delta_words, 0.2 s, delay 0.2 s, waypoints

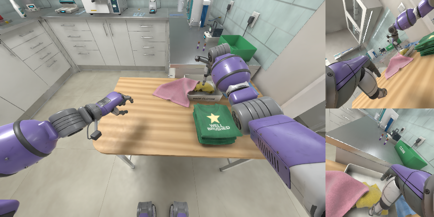R 262 410 562, 0 100 0, 40 0 92, 58, tips 15 -3 124, 15 97 125, 6 43 74, -10 40 66. L -160 389 320, 31 84 45, -48 54 -69, 24, tips 15 -20 124, 15 -74 126, 6 -44 74, -10 -40 66. Base. Head 0 52. Camera 1309, 0 78 62, 100 0 0

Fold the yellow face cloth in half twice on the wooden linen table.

R right 0 tipaway 0 close 1t500500500i500500500m500500500r500501500 L right 6 down 3 near 4 tipaway 1 tipright 1 open 1t500500500i500500500m501500499r500500500 B500500500
